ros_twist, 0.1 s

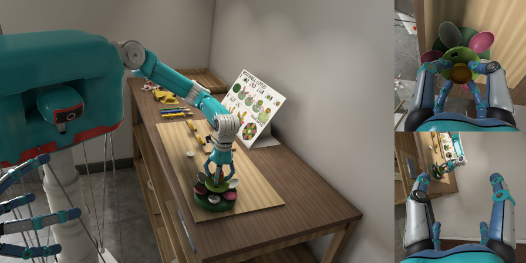R 490 -176 429, -7 97 -24, 92 15 37, 126, tips 0 -73 123, 72 0 123, 0 72 123, -72 0 123. L 390 401 116, -1 0 -100, -49 87 0, 44, tips 0 28 123, 28 0 123, 0 -29 123, -28 0 123. Base. Camera 863 -262 769, -58 64 -51, 71 70 8

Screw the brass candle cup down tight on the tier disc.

right_twist: {linear: {x: 0.000, y: 0.000, z: 0.000}, angular: {x: 0.00, y: 0.00, z: 0.00}}
right_gripper: {position: 0.126}
right_thumb: {thumb_x: 0.000, thumb_y: 0.000, thumb_z: 0.000}
right_index: {index_x: 0.000, index_y: 0.000, index_z: 0.000}
right_middle: {middle_x: 0.000, middle_y: 0.000, middle_z: 0.000}
right_ring: {ring_x: 0.000, ring_y: 0.000, ring_z: 0.000}
left_twist: {linear: {x: 0.000, y: 0.000, z: 0.000}, angular: {x: 0.00, y: 0.00, z: 0.00}}
left_gripper: {position: 0.025}
left_thumb: {thumb_x: 0.000, thumb_y: -0.072, thumb_z: -0.027}
left_index: {index_x: -0.100, index_y: 0.000, index_z: -0.040}
left_middle: {middle_x: 0.000, middle_y: 0.098, middle_z: -0.036}
left_ring: {ring_x: 0.101, ring_y: 0.000, ring_z: -0.051}
cmd_vel: {linear: {x: 0.000, y: 0.000}, angular: {z: 0.00}}
